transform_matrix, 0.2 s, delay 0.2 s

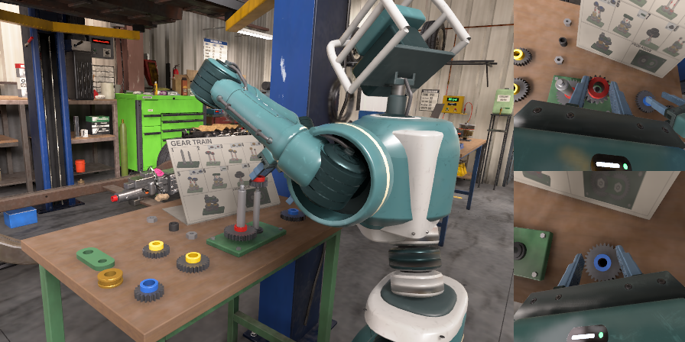R 438 -273 932, 55 20 -81, 35 -94 1, 58. L 419 -46 1059, 71 -5 -70, -7 -100 0, 37. Base. Camera -213 778 1305, 60 -77 -22, -78 -62 4
right matrix: 0.761 0.346 0.549 0.438 0.284 -0.938 0.198 -0.273 0.583 0.005 -0.812 0.932; gripper: 0.058
left matrix: 0.701 -0.070 0.710 0.419 -0.051 -0.998 -0.049 -0.046 0.711 -0.002 -0.703 1.059; gripper: 0.037
base: 0.000 0.000 0.000

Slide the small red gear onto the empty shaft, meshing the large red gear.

right matrix: 0.762 0.346 0.548 0.438 0.283 -0.938 0.198 -0.273 0.583 0.005 -0.813 0.932
left matrix: 0.702 -0.061 0.710 0.423 -0.045 -0.998 -0.042 -0.049 0.711 -0.002 -0.703 1.036; gripper: 0.027
